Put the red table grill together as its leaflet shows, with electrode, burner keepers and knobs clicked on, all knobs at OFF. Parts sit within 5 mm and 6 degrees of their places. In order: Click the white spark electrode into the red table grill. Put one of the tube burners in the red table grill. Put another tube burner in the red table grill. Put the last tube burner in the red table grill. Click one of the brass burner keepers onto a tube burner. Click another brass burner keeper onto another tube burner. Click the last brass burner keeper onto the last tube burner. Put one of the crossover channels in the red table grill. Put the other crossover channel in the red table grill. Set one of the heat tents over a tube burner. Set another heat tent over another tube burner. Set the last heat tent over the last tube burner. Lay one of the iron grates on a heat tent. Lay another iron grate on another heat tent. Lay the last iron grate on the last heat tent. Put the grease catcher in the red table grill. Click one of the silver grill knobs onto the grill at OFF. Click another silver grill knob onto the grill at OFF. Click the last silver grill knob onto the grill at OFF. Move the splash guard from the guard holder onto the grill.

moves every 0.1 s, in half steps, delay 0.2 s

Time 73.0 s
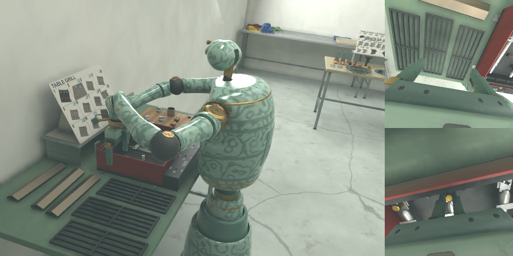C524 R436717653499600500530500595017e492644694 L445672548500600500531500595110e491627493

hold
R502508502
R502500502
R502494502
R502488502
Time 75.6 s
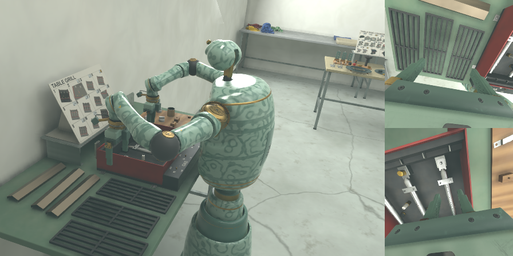C524 R468696685499600500530500595040e520626738 L444672548500600500531500595110e491627493

R583500585
R585502584
R586502586
R583504585
R583506585
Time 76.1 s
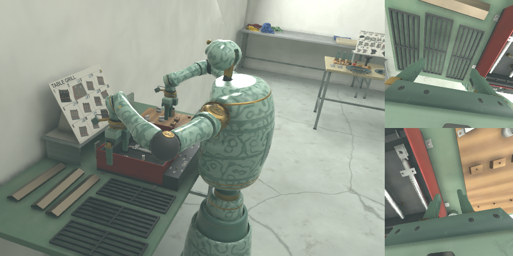C524 R492695709499600500530500595040e549628752 L444672548500600500531500595110e491627493

R583508585
R585510584
R585512584
R583512585
R584512586
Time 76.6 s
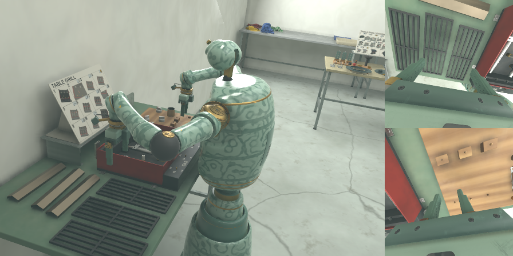C524 R511697728499600500530500595040e581632753 L445672548500600500531500595110e491627493

R583514585
R583518585e585516466
R583520585e576516463
R583520583e564518464
R583522581e554514466
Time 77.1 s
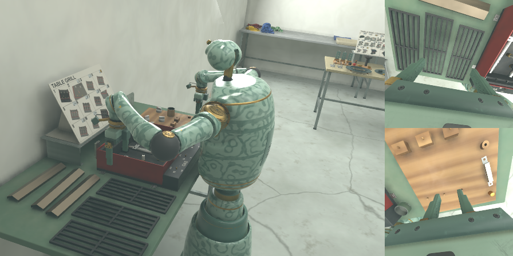C524 R533701750500600500530500595040e606636744 L445672548500600500531500595110e491627493

R583528581e543516470
R578532579e530514477
R573538574e523516483
R558540559e512514491
R537536537e503510497
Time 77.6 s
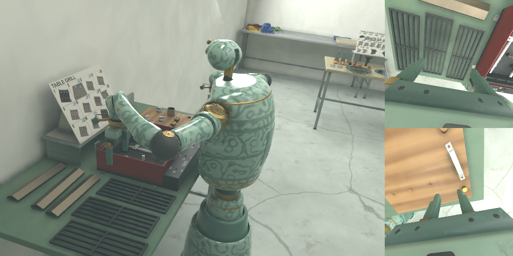C524 R556709772500600499530501595040e616640737 L445672548500600500531500595110e491627493

R518526519e500508500 Le500500500
hold
hold
hold
hold
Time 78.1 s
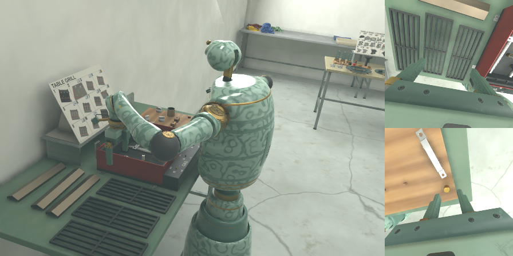C524 R561715777500600500530500595040e617642736 L445672548500600500531500595110e491627493

hold
R500500500
R500500498
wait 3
R498512498
R495526495
